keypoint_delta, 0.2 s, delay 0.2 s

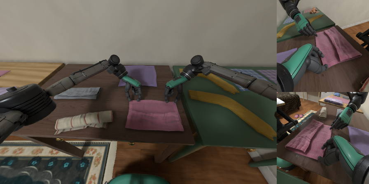R 174 394 311, -3 89 -45, -100 -1 4, 17, tips 15 25 124, 15 70 126, 6 43 74, -10 40 66, -22 39 60. L -29 396 324, -1 89 -45, -100 0 4, 16, tips 15 -25 124, 15 -69 125, 6 -43 74, -10 -41 66, -21 -39 60. Base. Head 3 32. Camera 1192, -1 72 69, 100 1 0

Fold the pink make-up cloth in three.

R501502500498501501498501501t500500500i499500499m500500500r500500500l501500499 L500503500505501500496501501t500500500i501501500m499500500r500500499l500500500 B500500500
